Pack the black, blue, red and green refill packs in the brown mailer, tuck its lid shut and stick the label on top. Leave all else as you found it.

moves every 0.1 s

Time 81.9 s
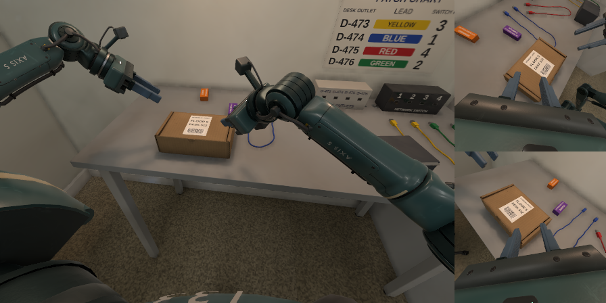C542 R502570363458558570565466568040e577564276 L449565382570567524532500405040e386543301

hold
hold
hold
hold
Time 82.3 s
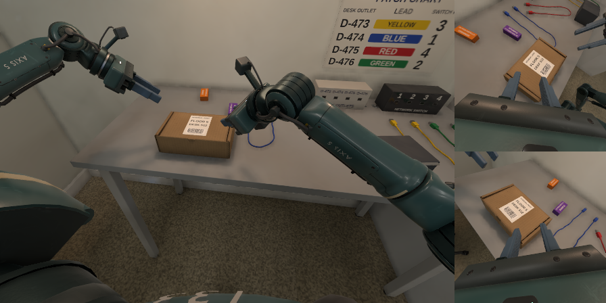C542 R502570363458558570565466568040e577564276 L449565382570567524532500405040e386543301

hold
hold
hold
hold
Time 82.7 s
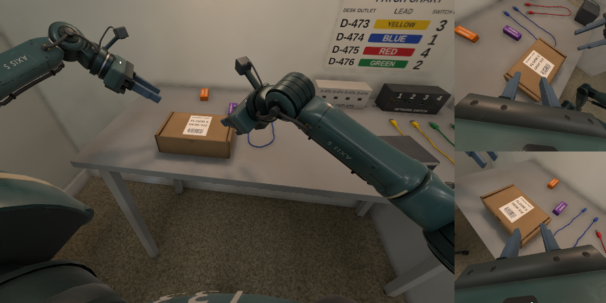C542 R502570363458558570565466568040e577564276 L449565382570567524532500405040e386543301

done
